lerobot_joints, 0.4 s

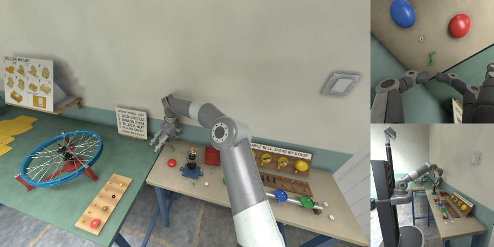R joints -15 57 38 59 -55 83 -116, 656 412 65, 1 7 -100, -77 64 4, 14, tips 0 -20 158, 30 125 157, 0 17 160, -30 124 158. Torso joints 652. Base. Camera 24 176 734, 76 17 -62, 22 -98 0
{"j1.pos": -15.3, "j2.pos": 57.3, "j3.pos": 38.5, "j4.pos": 58.8, "j5.pos": -54.7, "j6.pos": 83.2, "j7.pos": -115.5, "grip.pos": 9, "thumb_x.pos": 0.0, "thumb_y.pos": -19.5, "thumb_z.pos": 157.6, "index_x.pos": 30.3, "index_y.pos": 124.5, "index_z.pos": 157.0, "middle_x.pos": 0.0, "middle_y.pos": 17.4, "middle_z.pos": 159.9, "ring_x.pos": -30.3, "ring_y.pos": 123.8, "ring_z.pos": 157.8, "t1.pos": 652.5, "forward.pos": 0.0, "left.pos": 0.0, "turn_left.pos": 0.0}

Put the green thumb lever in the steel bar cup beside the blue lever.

{"j1.pos": -15.3, "j2.pos": 58.4, "j3.pos": 38.4, "j4.pos": 59.5, "j5.pos": -54.5, "j6.pos": 80.8, "j7.pos": -114.3, "grip.pos": 9, "thumb_x.pos": 0.0, "thumb_y.pos": -19.5, "thumb_z.pos": 157.7, "index_x.pos": 30.3, "index_y.pos": 124.6, "index_z.pos": 157.0, "middle_x.pos": 0.0, "middle_y.pos": 17.5, "middle_z.pos": 159.8, "ring_x.pos": -30.3, "ring_y.pos": 125.2, "ring_z.pos": 157.2, "t1.pos": 652.5, "forward.pos": 0.0, "left.pos": 0.0, "turn_left.pos": 0.0}
